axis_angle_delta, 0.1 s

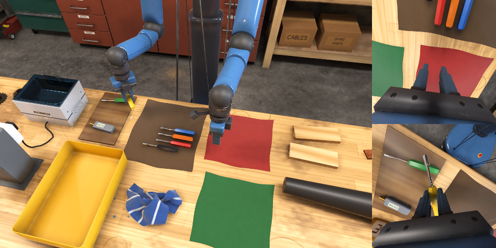R 411 -287 964, 0 -1 -100, -57 82 -1, 20. L 583 123 971, 0 0 -100, -100 10 0, 30. Camera 1181 131 1799, -61 -13 -78, -16 99 -4

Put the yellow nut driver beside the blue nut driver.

right position: 1.0 1.2 0.1; rotation: 0.06 -0.01 -1.00 8.5; gripper: 0.0
left position: 0.0 0.0 0.0
